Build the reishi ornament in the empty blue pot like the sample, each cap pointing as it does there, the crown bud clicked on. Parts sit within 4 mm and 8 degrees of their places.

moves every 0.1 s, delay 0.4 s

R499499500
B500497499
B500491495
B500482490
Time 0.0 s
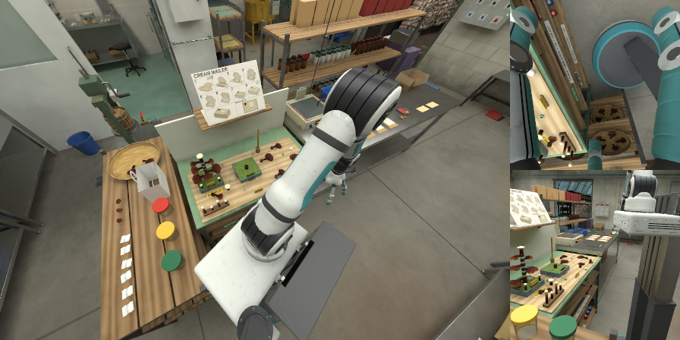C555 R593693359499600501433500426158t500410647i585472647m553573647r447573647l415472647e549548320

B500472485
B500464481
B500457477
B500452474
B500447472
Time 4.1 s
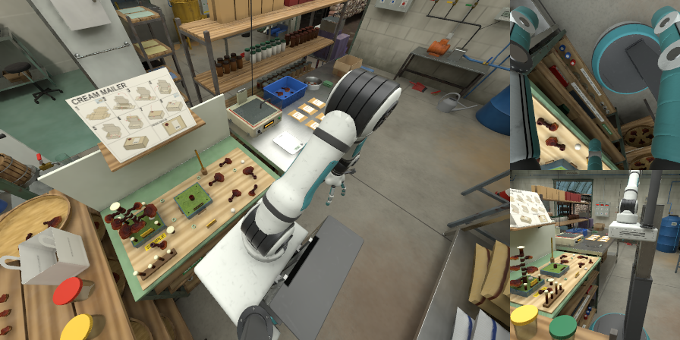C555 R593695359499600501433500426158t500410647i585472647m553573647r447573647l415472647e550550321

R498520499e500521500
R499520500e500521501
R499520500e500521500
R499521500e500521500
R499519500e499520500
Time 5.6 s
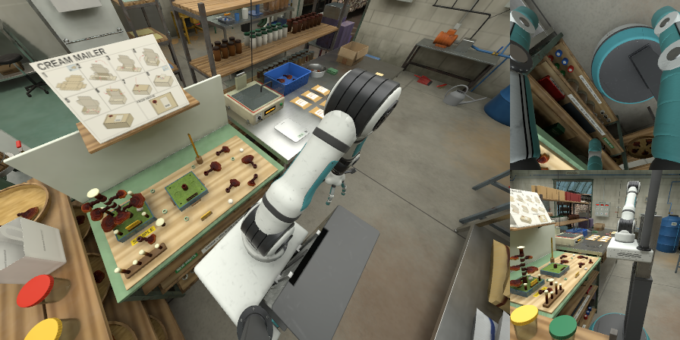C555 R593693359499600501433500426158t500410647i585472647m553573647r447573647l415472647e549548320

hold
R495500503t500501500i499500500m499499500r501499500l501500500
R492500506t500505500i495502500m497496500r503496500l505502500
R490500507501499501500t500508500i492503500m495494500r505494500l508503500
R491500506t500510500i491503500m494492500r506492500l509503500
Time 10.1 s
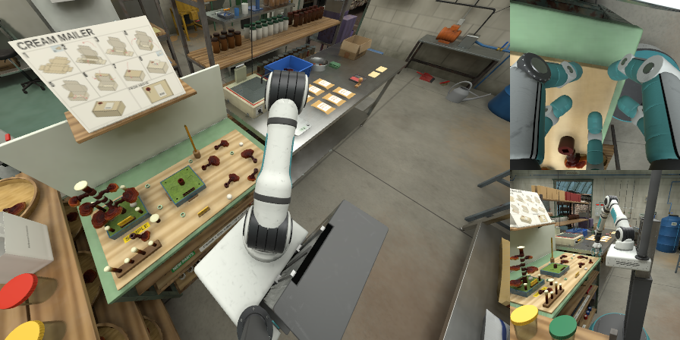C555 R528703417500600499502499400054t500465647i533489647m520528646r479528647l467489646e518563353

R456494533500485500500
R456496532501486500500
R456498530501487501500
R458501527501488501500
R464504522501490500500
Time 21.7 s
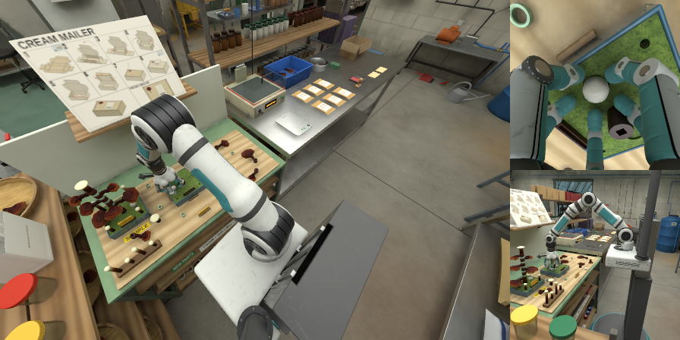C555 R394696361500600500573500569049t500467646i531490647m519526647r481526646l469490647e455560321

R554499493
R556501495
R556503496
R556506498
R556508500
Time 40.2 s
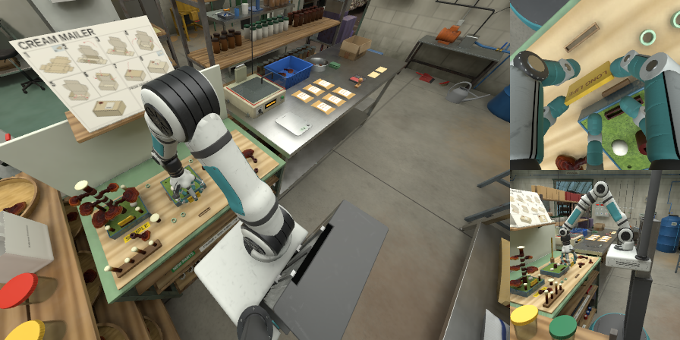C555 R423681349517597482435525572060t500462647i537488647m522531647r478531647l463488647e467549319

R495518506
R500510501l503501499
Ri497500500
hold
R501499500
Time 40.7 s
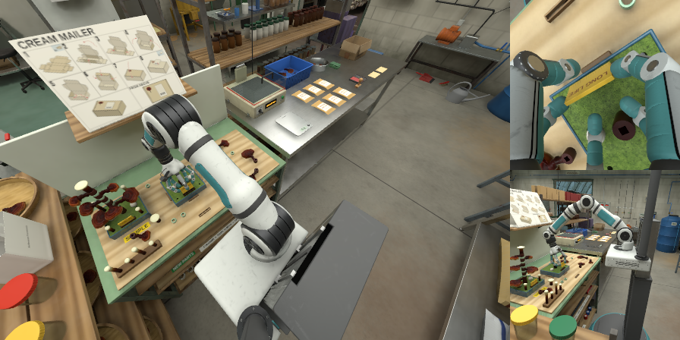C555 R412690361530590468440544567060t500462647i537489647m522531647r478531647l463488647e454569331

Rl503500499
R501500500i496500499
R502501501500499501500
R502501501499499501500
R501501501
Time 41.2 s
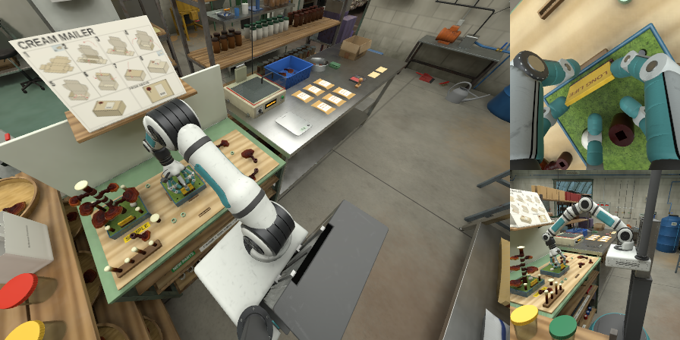C555 R411692361530590468440543567060t500462647i537489647m522531647r478531647l463489647e453570332

R500501501l504500500
R500501501i496500498l504500499
R500501501
Rl504500499
R502500500501500501500
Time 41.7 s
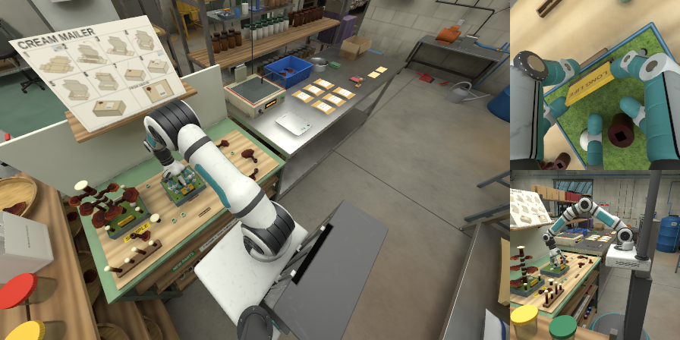C555 R411693362529590468439543566060t500462647i536488647m522531647r478531647l463489647e453570332

R502500499503500503500l504499499
R503499498506500506500
R504497497510500509500
R505497495512500511500l504500499
R506497495513500512500
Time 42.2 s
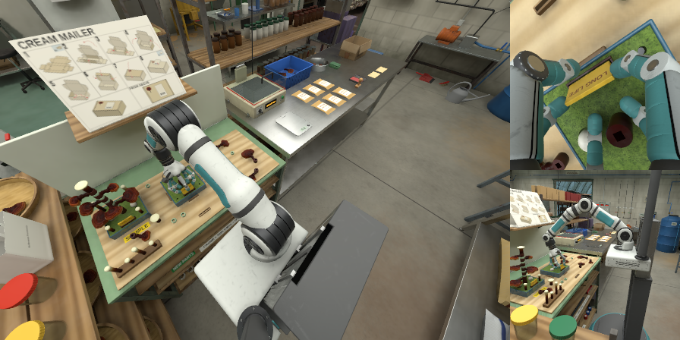C555 R411694362528591469439541567060t500462647i536488646m522531647r478531647l464488647e453570332

R506498496513500512500i496500500l504501499
R506498495513500512500
R504498496510500509500
R503498498505500505500
hold
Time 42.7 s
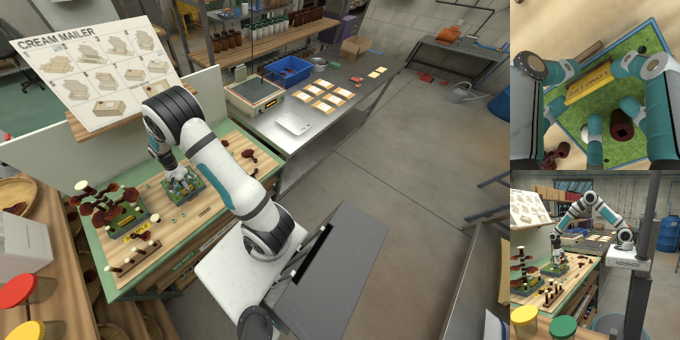C555 R412693360509599490433513573060t500462647i537488646m522531647r478531647l464488647e461556324

hold
hold
Rt500499500i496500499m501501500r500501500
R501500500t500496500i500499499m503504500r498504500l500500499
Rt500494500i503498499m504505500r497505500l497499499
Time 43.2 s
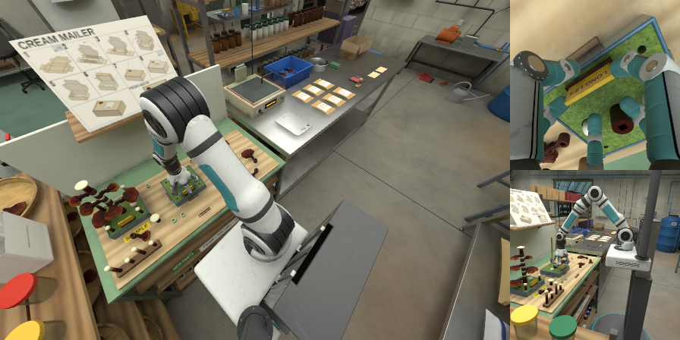C555 R413693360500600500433501574060t500462647i536488647m522531647r478531647l464488647e464552320

Ri503498499r497504500l496499499
Ri504498499l496498500
Ri503500500l497499501
hold
hold
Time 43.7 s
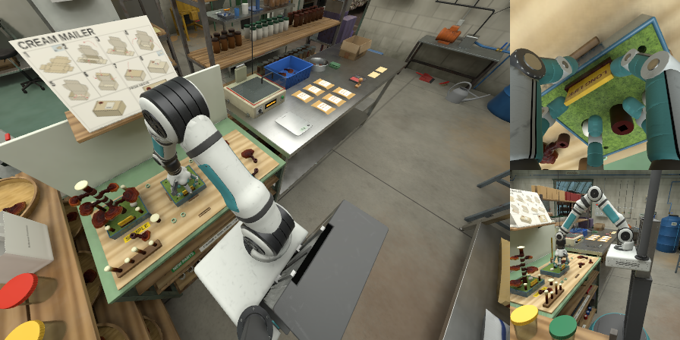C555 R413693360501600499433501574070t500457647i538487646m525535647r475535647l462487646e464552321

hold
hold
hold
hold
R501498500
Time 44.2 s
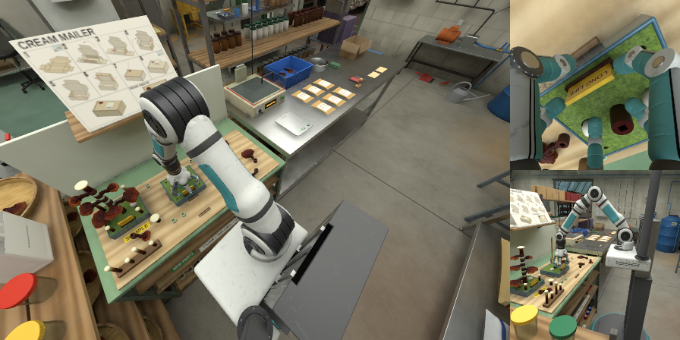C555 R413693360501600499433501574072t500456647i541486646m526536647r474536647l458486647e464552321

R502492500
R501485499t500503500i499500501m499498500r501498500l502501500
R499477495t500506500i496501501m497496500r503495500l505502500
R496472487t500509500i493503501m495493500r505492500l508503500
R489473473t500506500i490503500m494491500r503495500l505502500
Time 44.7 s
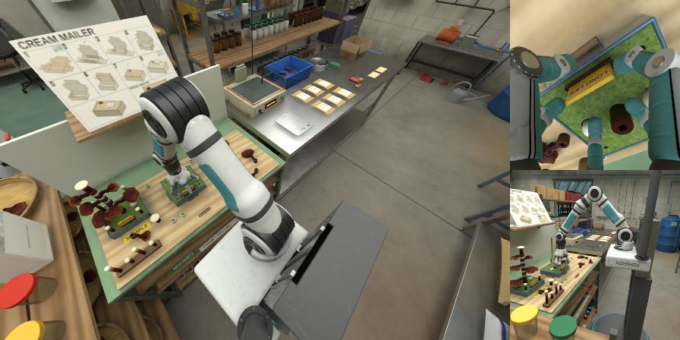C555 R413692360501600499433501574072t500456647i541486646m526536647r474536647l458486647e465551320

R483477460t500506500i494502500m497496500r504495500l505502500
R480482452i495502500m497496500r503496500l505502500
R480486450t500505498i495502498m497496498r504495498l506502498
R479489449t500501500i498501500m499499500r501499500l501500500
R479491449500501500500m499499500l501500500
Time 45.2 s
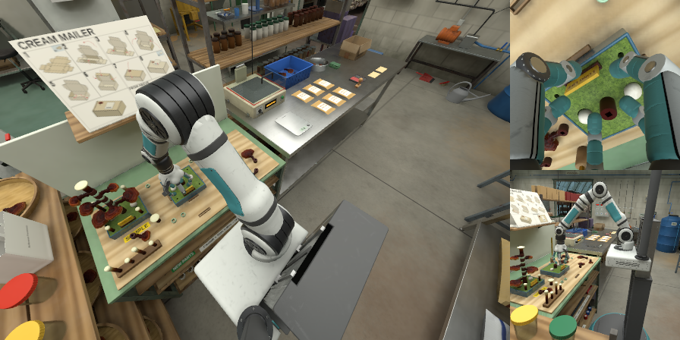C555 R408680349500600500433500574054t500465647i533489647m521528647r479529647l465489647e469545311

R479492449r500501501
R479494449
R479497449
R479499449
R479503449499500501500
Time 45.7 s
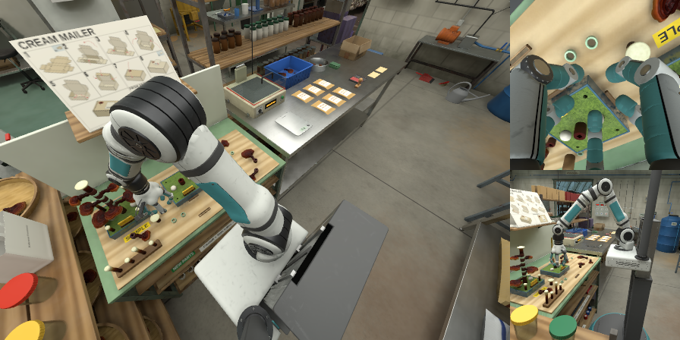C555 R396674322501600501433500575048t500468647i530490647m519526646r481526647l469490646e467542299

R479508451
R483517458
R487524468
R493523482
R498516493
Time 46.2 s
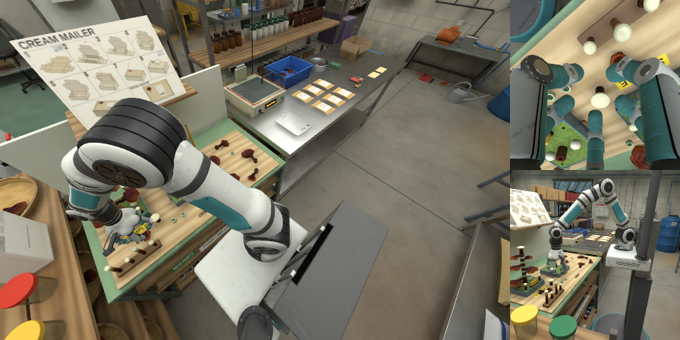C555 R384675294501600500433500575048t500468647i530490647m519526646r481526647l469490646e460546289

R501508499
hold
hold
hold
R502502500t500504500i496501500m498497500r502496500l503501500
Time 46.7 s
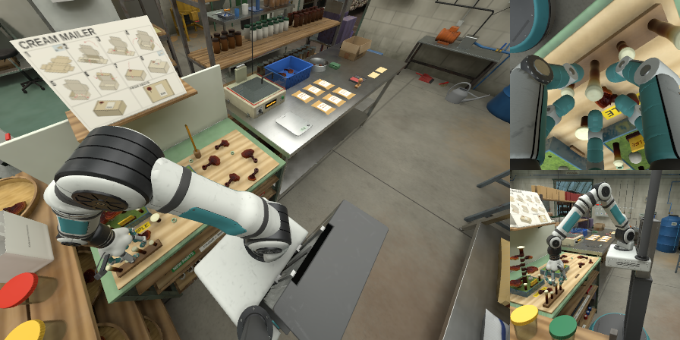C555 R380685285501600500433500575048t500468647i530490647m519526646r481526647l469490646e453551285

R502506501t500506500i494502500m497496500r503495500l504501500
R502511501r503495500l504501500
R501514500t500506500i494502500m497496500r504495500l505501500
R501512500t500506500i494502500m497496500r504495500l504502500
R501508500t500506500i494502500m497496500r504495500l505502500
R502504500t500506500i494502500m497496500r504495500l505502500
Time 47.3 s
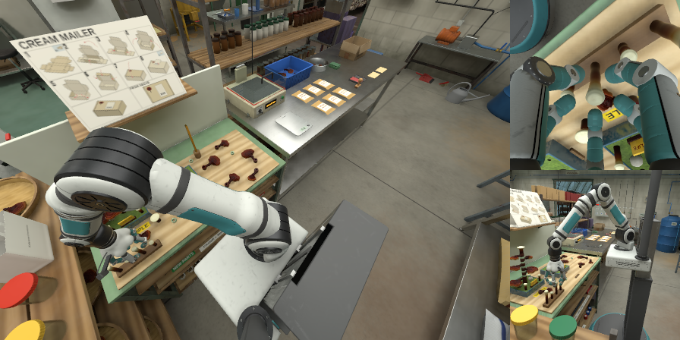C555 R380688285500600500433500575041t500472647i527491647m517523647r483523647l472491647e451553286

Rt500506500i494502499m497496500r504495499l505501500
Rt500506500i494502499m497496500r504495499l505501500
Rt500506500i494502500m497496500r504495500l505502500
Rt500506500i495502500m497496500r503496500l505502500
Rt500506500i495502500m497496500r503495500l505502500
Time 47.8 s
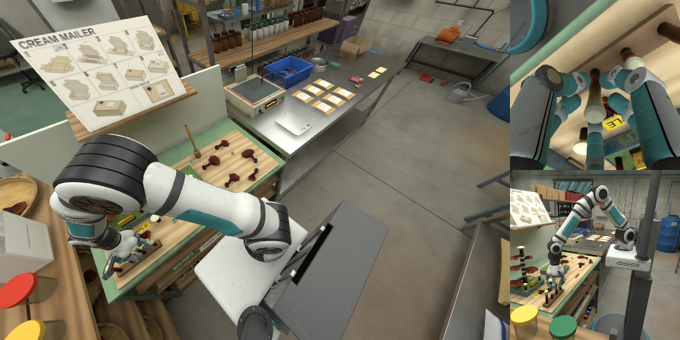C555 R380693285500600500433500575025t500480647i519494647m513518647r488516647l478493647e449555285

Rt500501499i499500499m497495500r500499499l505502500
Rm496495500l505502500
Rm499499499l506502499
Rt500506498i493502497m496495497r505494497l505501497
Rt500513494i485505492m491488491r510487492l513504491
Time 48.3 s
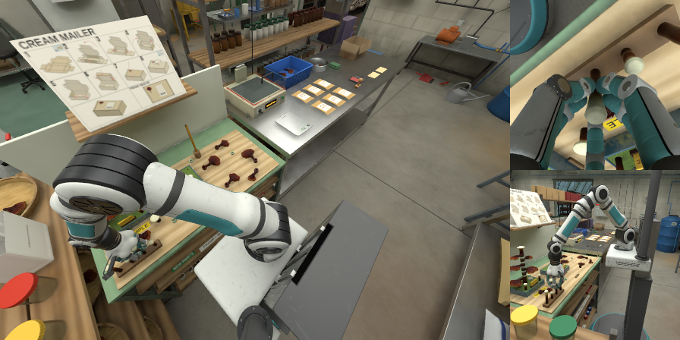C555 R380693285500600500433500575013t500487648i513496648m509513647r492512648l485495647e449555285

Rt500517491i478507487m487482486r513482487l519506487
R501498500t500513493i483505490m489485489r511485490l516505490
R501492500m489485489
R501485502l515504490
R502476508r511485489l516504490
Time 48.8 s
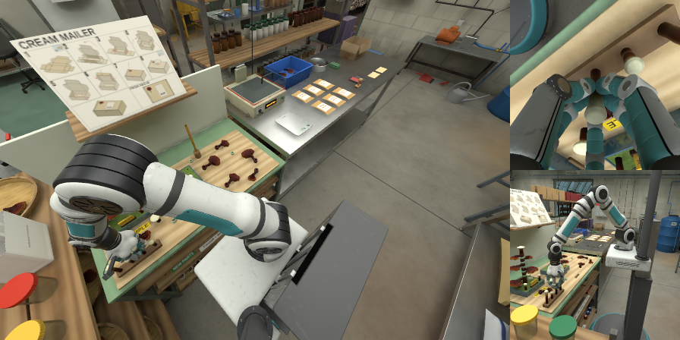C555 R380693285500600500433500575010t500488647i512496647m508511647r492511647l488496647e449555285

R501470516t500513492i483505489m489485488r512485488
R499465528
R499465538
R499466545
R499469546t500514492i481506488m488484487r513484488l517505488
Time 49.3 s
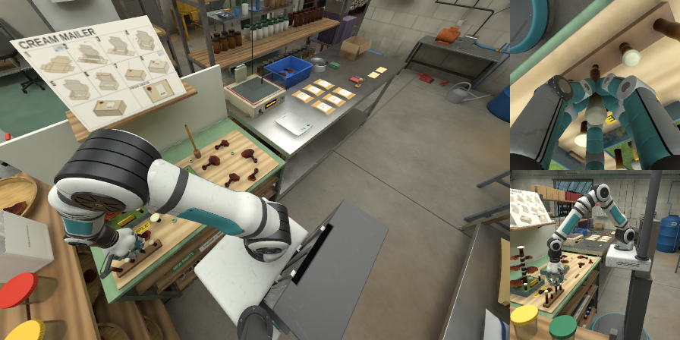C555 R380685288500600500433500575010t500488647i512496647m508511647r492511647l488496646e454550287

R499470547t500515491i480506487m487483486r513483487l518505487
R500472548t500516490i478507485m486481484r514482485l520506486
R502477551
R505484553t500517490r515481485l521506486
R509491554m485481484
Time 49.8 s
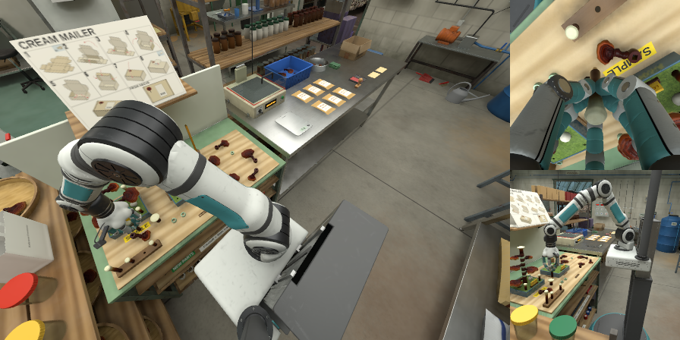C555 R379668309500600499433501575009t500488647i512496647m508511647r492511647l488496646e461546295

R512496554
R515502553
R517507552
R518512551
R519514550
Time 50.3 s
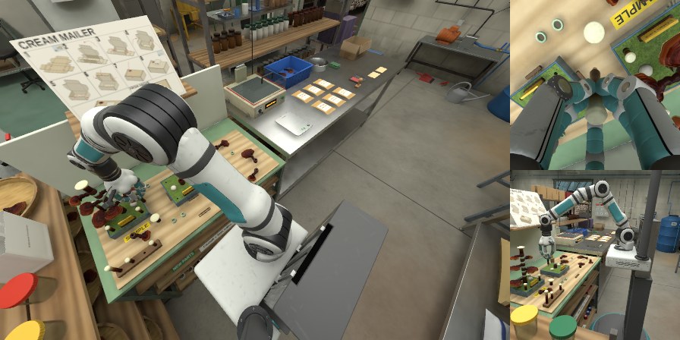C555 R381659337500600499433501575009t500488647i512497647m508511647r492511647l488496646e463546305

R520517549
R521518548
R522521547
R522522545
R521521541
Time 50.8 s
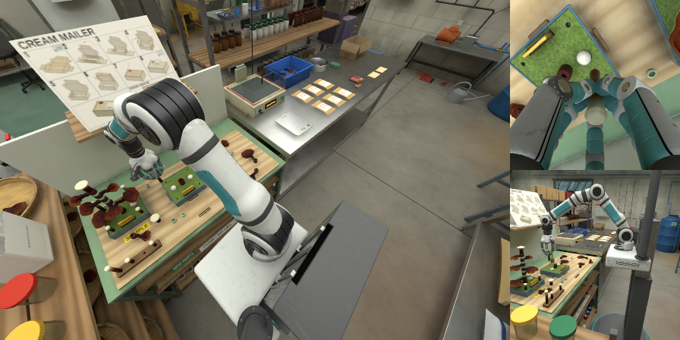C555 R390665365500600499433501575009t500488647i512497647m508511647r492511647l488496646e463551318

R519519536
R514514526
R509508515
R504503506
R502500502
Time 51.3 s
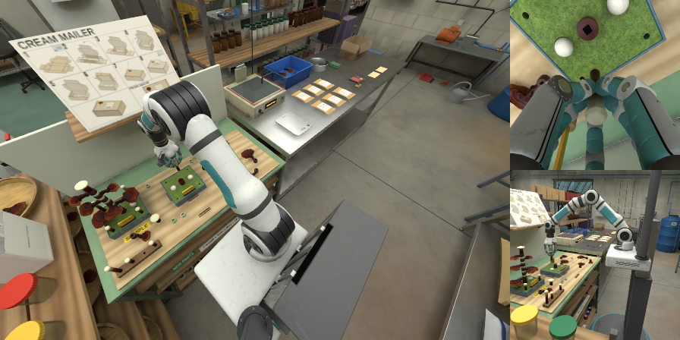C555 R401677388500600499433501574009t500488647i512497647m508511647r492511647l488496646e463559331

hold
hold
R502502499r516482485l521505486
R502505499500500501500
R502507499
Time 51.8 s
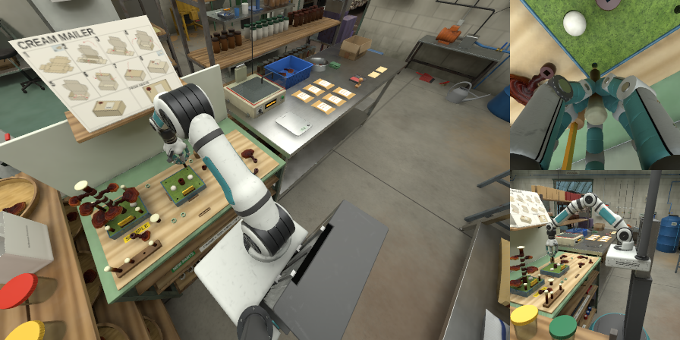C555 R404680394500600500433500575009t500488647i512497647m508511647r492511647l488496646e463561333

R501507500500500501500
R501507500
R501507500
R501507500
R501506500
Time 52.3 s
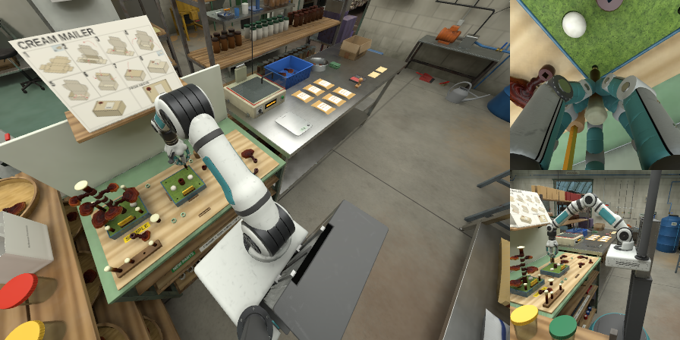C555 R404683394499600500433500575009t500488647i512497647m508511647r492511647l488496646e463562334

hold
R502500499
hold
hold
R501500500t500513493i483506489m489485488r512486489l516504490
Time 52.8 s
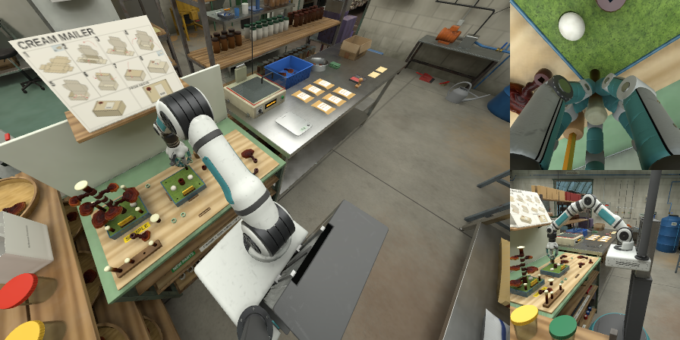C555 R404687394499600500433500575009t500488647i512497647m508511647r492511647l488496646e462564335

R501501500t500504498i494502497m496494497r504495497l506501497
Rt500499500i501500500m500501500r500501500l499500500
hold
Rt500499499m500501499r500501499
Ri500500499m500500499r500500499l500500499
Rt500497499i502499499m501502499r499502499l498499499
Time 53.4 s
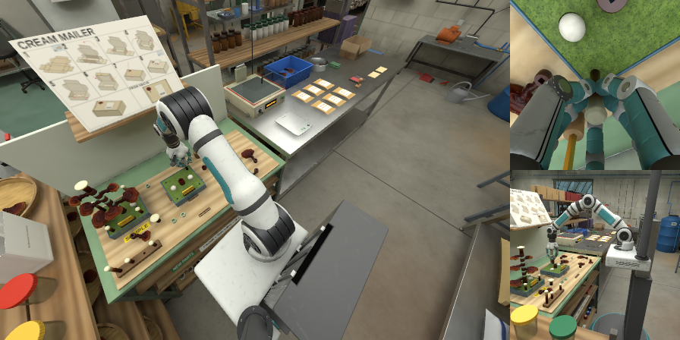C555 R404687394499600500433500575011t500488647i512496647m509511647r492511647l488496646e462564335

Rt500493500i506497500m504505500r496505500l493497500
Rt500491500i511496499m505508499r494508499l489496500
Rt500491500i509497500m505507500r495507500
Rt500495500m503504500r497504500l495498500
R501498500
R501493500
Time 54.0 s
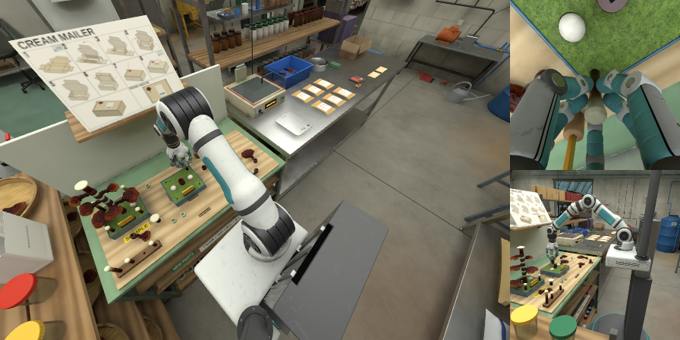C555 R404687394499600500433500575024t500480647i518494646m512516647r488516646l481494646e462564335

R501487499t500498500i502499500m501502500r499502500l498500500
R500478496t500494500i505498500m503504500r497505500l495499501
R499472491t500493500i506498500m504506500r496506500l494498501
R496471478
R492475464m502503500l497499500
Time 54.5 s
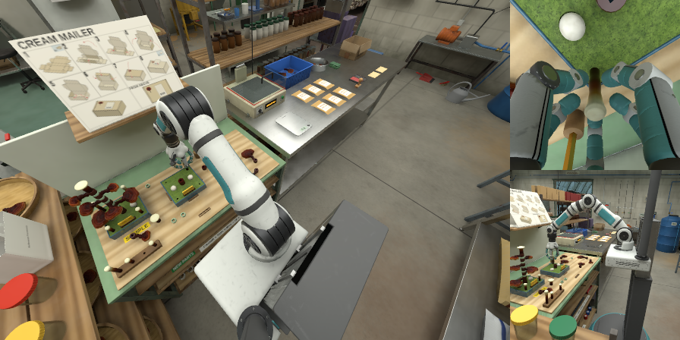C555 R404685394499600500433500575034t500475647i524492646m515520646r485520646l476492646e463563334

R488482454
R486491450
R484498449
R483501450
R482502450
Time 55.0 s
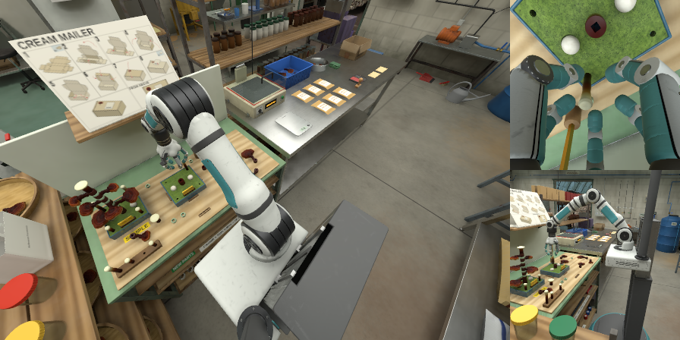C555 R400672380499600500433499575048t500468647i530490646m519526646r481526646l470490647e465553324

R481503451
R479503451
R479503452
R479503452
R479502452
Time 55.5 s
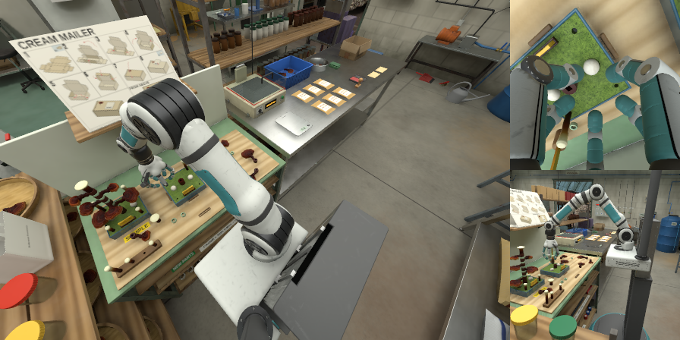C555 R390673353499600500433499575048t500468647i530490646m519526646r481526646l470490647e462549312

R480500451
R482499450
R483498450500500500500
R484498449
R485498449499500500500
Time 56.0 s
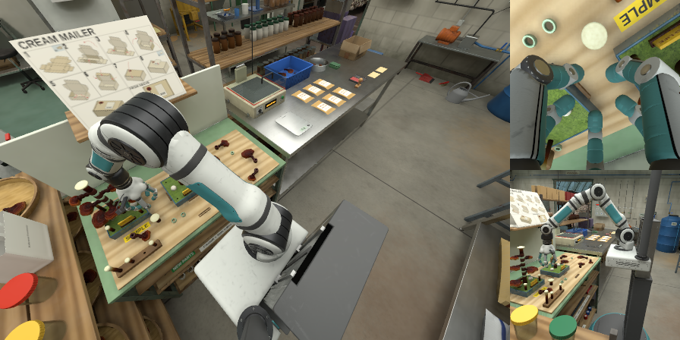C555 R378674327499600500433499575048t500468647i530490646m519526646r481526646l470490647e456550302

R486498449
R487498449
R488500448
R488503449500500500500
R489509451
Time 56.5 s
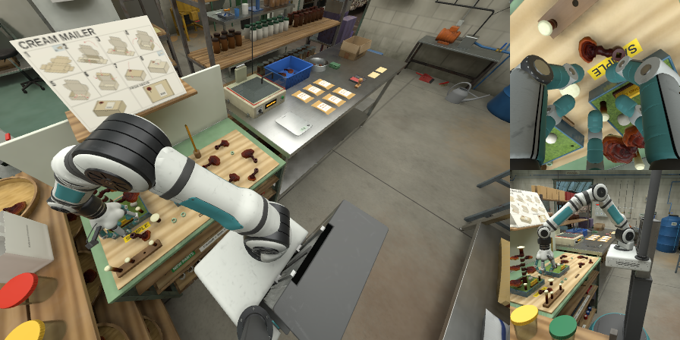C555 R368674300500600500433500575048t500468647i530490646m519526646r481526646l470490647e452552291

R492517459
R496523469
R499521482
R501515493
R502506498
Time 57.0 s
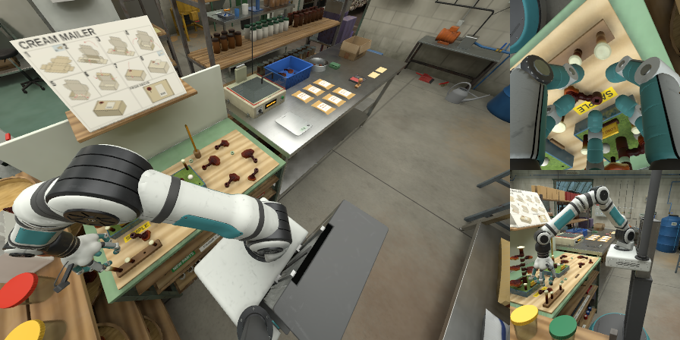C555 R362678274501600501433500575048t500468647i530490646m519526646r481526646l470490647e446558280

hold
hold
hold
R501503501t500502500i499500500m499499500r501499500l502501500
R501507501t500505500i496502500m497496500r502496500l505502500
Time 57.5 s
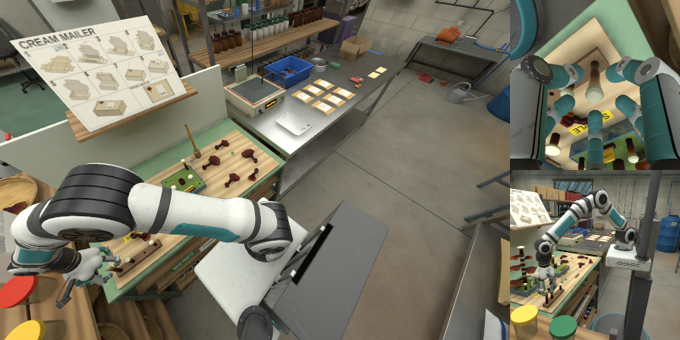C555 R361685269500600500433500575048t500468647i530490646m519526646r481526646l470490647e443562278

R501512501t500505500
R501514501t500505500i496502500m497496500r503496500l505501500
R501512501t500505500i495501500m497496500r503496500l505501500
R502508500t500505500m497496500r503496500l505501500
R502504500t500505500i495501500m497496500r503496500l505502500
Rt500505500i495502500m497496500r503496500l505502500
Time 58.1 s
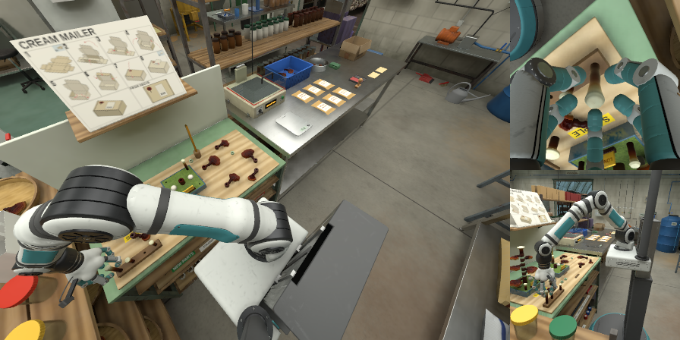C555 R361690269500600500433500575040t500473647i527492646m517523646r483523646l474492647e441564278

R501499500t500505500i495502500m497496500r503496500l505502500
Rt500505500i495502500m497496500r503496500l505502500
Rt500505500i495502500m497496500r503496500l506502500
Rt500505500i495502500m497496500r503496500l506502500
Rt500505500i495502500m497495500r503496500l506502500
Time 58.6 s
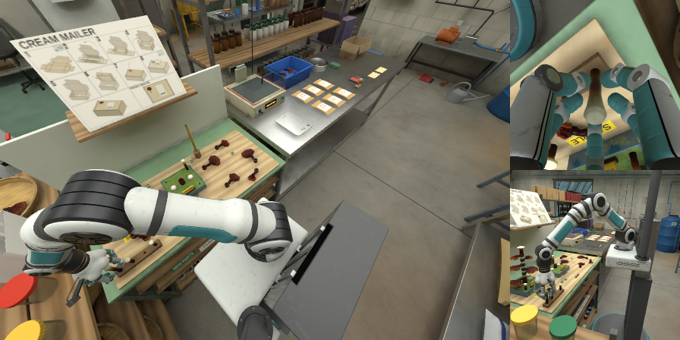C555 R361693269500600500433500575026t500480647i521493647m513518647r487518647l481494647e440566278

Rt500505500i495502500m497495500r503496500l506502500
Rt500501499i494501499m499499499r503495499l502500499
Rt500504498i495501497m496495497r503496497l507502496
Rt500510494i487504491m491488491r508489492l515505490
Rt500516491i480507486m487482486r513484487l522507485
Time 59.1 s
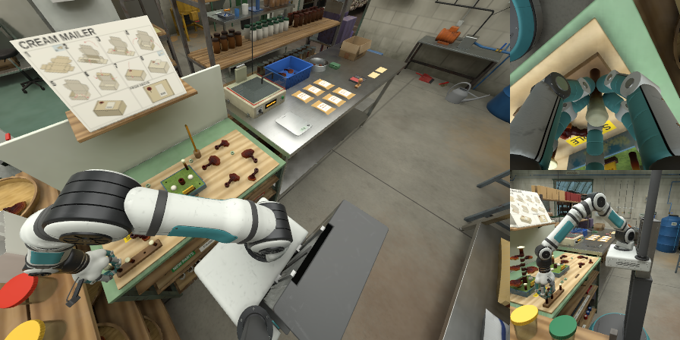C555 R361693269500600500433500575013t500487647i514496647m509513648r491513647l487496648e440566278

R501497500t500517489i478507484m486480484r514482485l524508483
R501492500t500516490i479507486
R501486501l523507484
R502478506i479506486
R502473515
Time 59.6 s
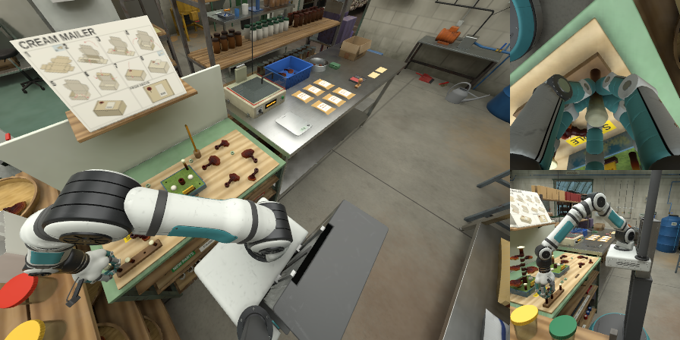C555 R361693269500600500433500575010t500489646i512496646m508511647r492511646l489497647e440566278

R504473529
R506478542
R508484549
R511490551
R513494551
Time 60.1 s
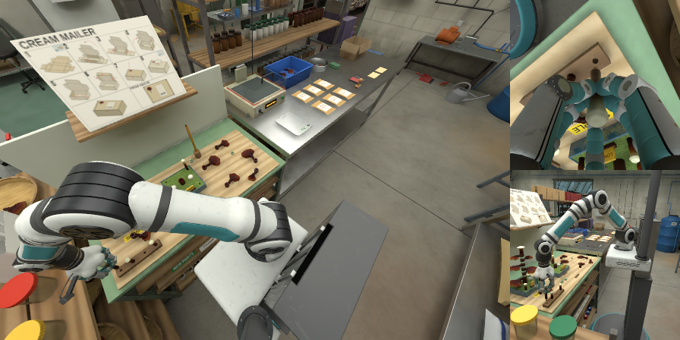C555 R361683273500600500433500575009t500489646i512497646m508511647r492511646l489497647e444560281

R514495551
R515496551
R514496552
R513498552
R512499552
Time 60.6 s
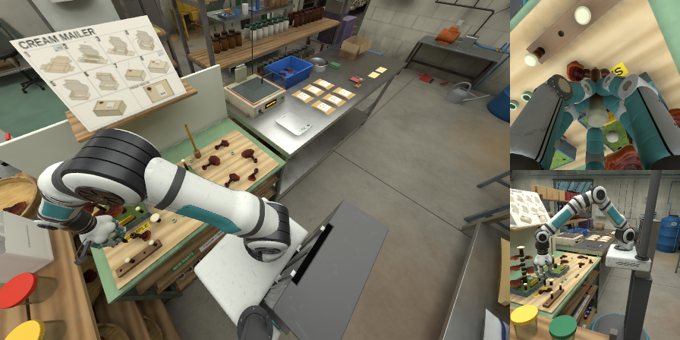C555 R366677300500600500433500575009t500489646i512497646m508511647r492511646l489497647e449555293

R511500552
R510500552
R510501552
R509502553
R509504552
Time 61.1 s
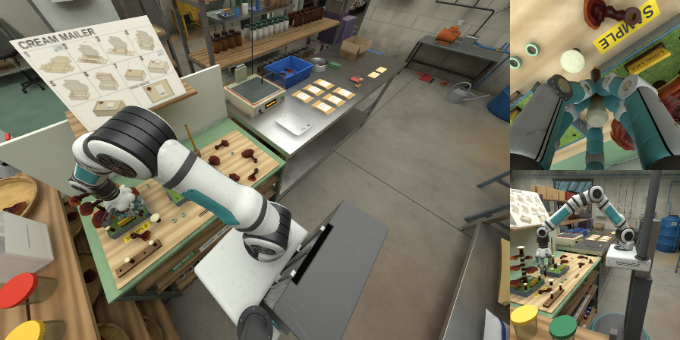C555 R373677327500600500433500575009t500489646i512497646m508511647r492511646l489497647e452554305

R508505551
R507505547
R506504542
R505503530
R503502518
